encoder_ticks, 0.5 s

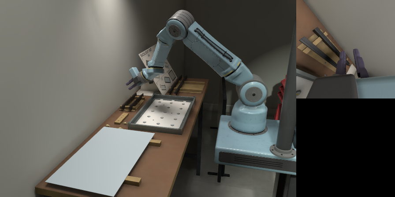R joints -7 44 -35 109 -38 -42 -11, 677 -156 120, 79 -4 -61, 58 -29 76, 18. Torso joints 529. Base. Camera 136 1161 583, 30 -89 -35, -95 -30 -3
1968,2549,1652,3290,1612,1566,1921,18,529,0,0,2048

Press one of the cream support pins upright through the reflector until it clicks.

1903,2533,1753,3242,1734,1938,2130,18,529,0,0,2048
